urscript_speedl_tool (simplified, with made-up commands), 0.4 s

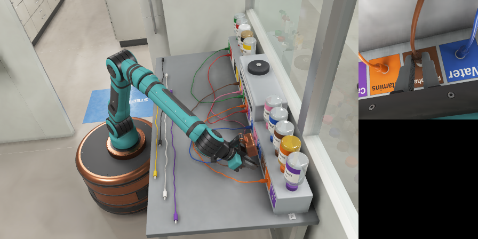R 180 972 754, 73 68 2, -3 0 100, 13. Camera 1031, -8 68 73, 99 11 0

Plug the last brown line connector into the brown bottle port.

speedl(in_tool([-0.012, 0.000, 0.011, 0.00, 0.00, 0.00]), a=5)
rq_move(255)
